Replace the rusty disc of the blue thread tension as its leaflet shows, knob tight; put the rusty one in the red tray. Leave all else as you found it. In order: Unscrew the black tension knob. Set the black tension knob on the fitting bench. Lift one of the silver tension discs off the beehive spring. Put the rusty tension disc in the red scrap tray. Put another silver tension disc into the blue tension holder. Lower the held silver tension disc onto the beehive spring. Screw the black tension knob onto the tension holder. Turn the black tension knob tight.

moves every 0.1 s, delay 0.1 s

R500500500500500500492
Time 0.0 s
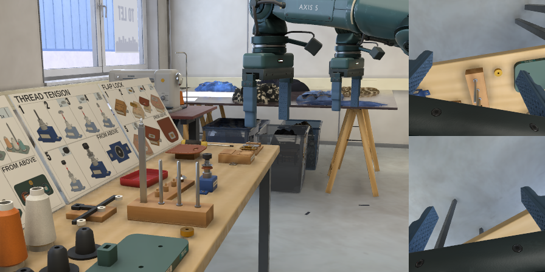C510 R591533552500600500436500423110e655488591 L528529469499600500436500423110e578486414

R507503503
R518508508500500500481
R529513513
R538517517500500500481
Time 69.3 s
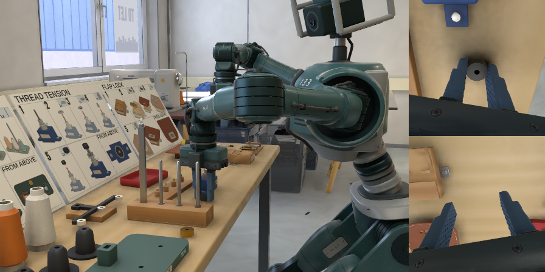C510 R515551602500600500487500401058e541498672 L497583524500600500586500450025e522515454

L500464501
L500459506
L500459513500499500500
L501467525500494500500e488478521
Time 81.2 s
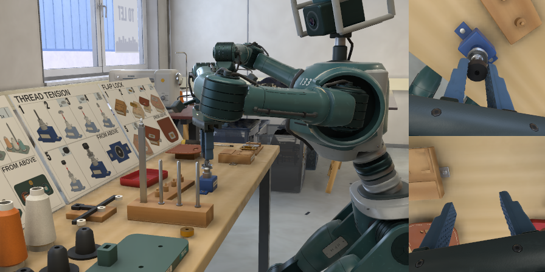C510 R515550602500600500487500401058e541498672 L500564549500600500482500598024e507517475

L499500499501555500500
L499500500501555500500e500503499
L499500500502555500500
L499500500502551500500
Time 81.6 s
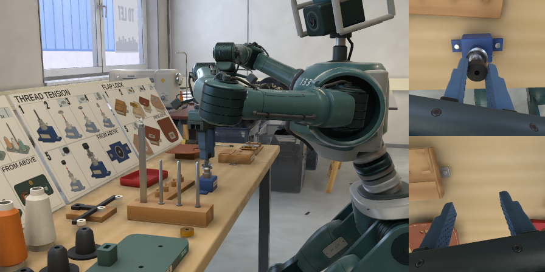C510 R515551602500600500487500401058e541498672 L500564549500600499561501579024e507519475

L499500500501546500500
L499500500500531499500e500499499
L499500500500514499511
hold
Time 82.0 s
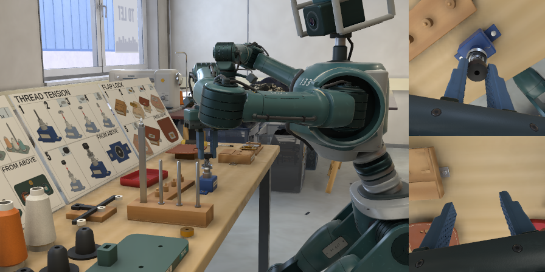C510 R515550602500600500487500401058e541498672 L500564549500600500594500534024e507521475

L500500500
L501500500500500500500
L501500500500496500500
L500500500500477500500
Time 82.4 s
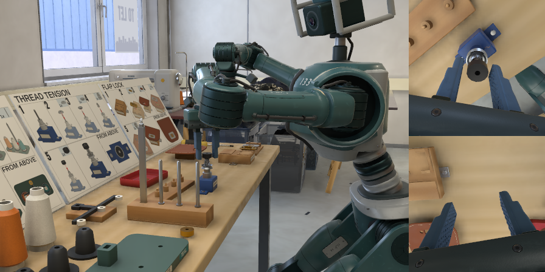C510 R515551602500600500487500401058e540498672 L499564549500600500595500533035e507520475

L500500500500456500500
L500500500500447500500
L500500500499446500500
L500500500499445500500e501493499
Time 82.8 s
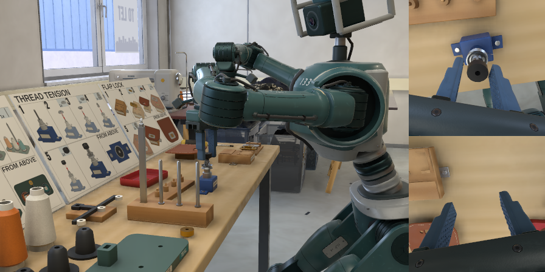C510 R515551602500600500487500401058e541498672 L499564549500600500556500583035e507520474

L500500501499445500500
L500500500500445500500
L500500500500445500500e501495500
L500500500499445500500
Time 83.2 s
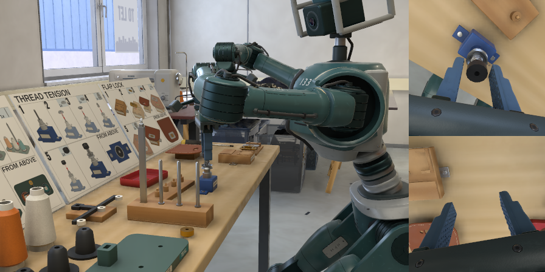C510 R515551602500600500487500401058e541498672 L499564549500600500477500597035e507518474

R500500500 L500500500499445500500
L500500500500446500500e502493499
L500500500500445500500
L500499500499445500500
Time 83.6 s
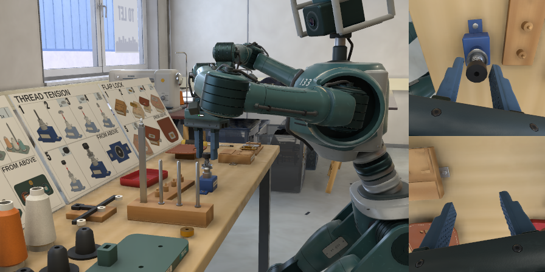C510 R515551602500600500487500401058e541498672 L499564549500600500412500548035e508515474

L500500500499445499500
L500500500500445500500e502492499
L500500500500445500500
L500500500499446500500
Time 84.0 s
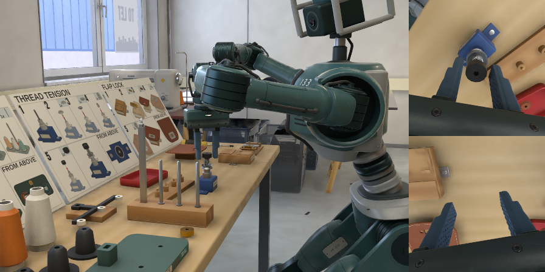C510 R515550602500600500487500401058e541498672 L499564549500600500406500467035e508512474

L500500500499446499500
L500500500500445500500e502492500
L500500500500446500500
L500500500499445500500
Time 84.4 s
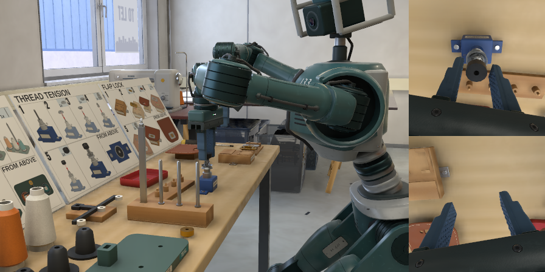C510 R515550602500600500487500401058e540498672 L499564549500600500461500408035e509510474

L500500500499445500500e502492501
L500500500500445500500
L501500500500446500500
L500500500499446500500e502491501
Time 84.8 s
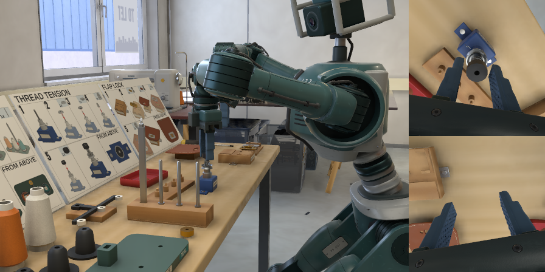C510 R515550602500600500487500401058e541498672 L499564549500600500542500409035e510507474

L500500501499446500500
L500499500500445500500
L500500500500448500500e503491500
L500500500500468500500
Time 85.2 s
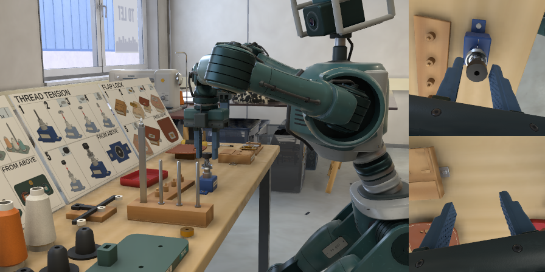C510 R515550602500600500487500401058e541498672 L499564549500600500595500469035e511503475

L500500500500489500500
hold
L500500500
L500500500500501500465
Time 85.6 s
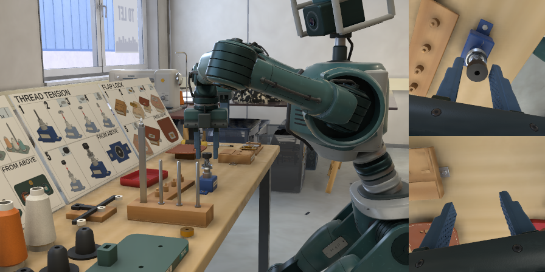C510 R515550602500600500487500401058e540498672 L499564549500600500599500488035e511501475

hold
L500500500
hold
L500500500500504500500
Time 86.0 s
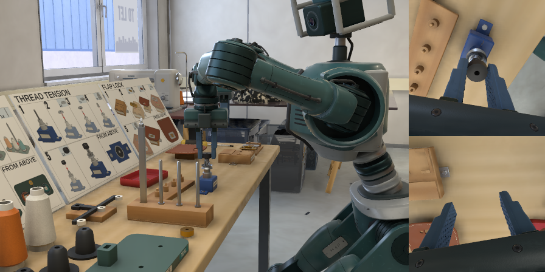C510 R515550602500600500487500401058e541498672 L499564549500600500599500487024e511501475

L500500500500523500500
L500500500500543500500
L500500500501553500500
L500500500501555500500e498507500
